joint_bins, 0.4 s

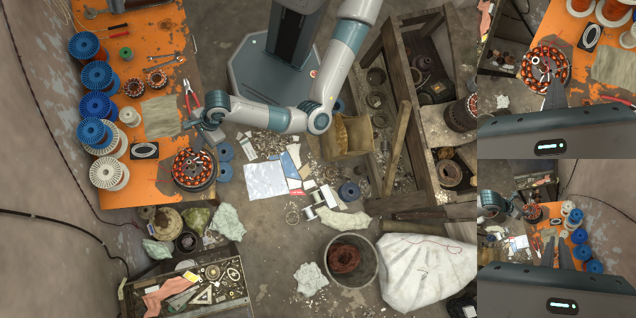R joints 114 58 -70 114 -82 94 -140, 572 -288 1190, 51 20 -83, 34 -94 -2, 10. L joints 61 12 -52 91 -138 98 34, 729 12 831, 39 -15 -91, -37 -93 -1, 0. Torso joints 598. Camera 892 283 1897, -19 -12 -97, -52 85 0

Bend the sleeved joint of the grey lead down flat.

128 128 128 128 128 128 128 20 128 127 128 125 128 126 127 1 128
